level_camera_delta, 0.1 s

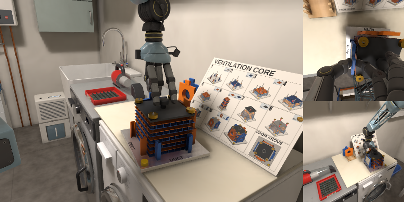R 15 228 682, 3 100 -8, 37 -9 -93, 3, tips 0 -14 175, 30 100 175, 0 13 177, -30 95 176. Base. Camera 402, 1 36 93, 100 -3 0

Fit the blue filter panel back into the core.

R499507500500500500497t500519490i500500500m500468482r500500500 B500500500
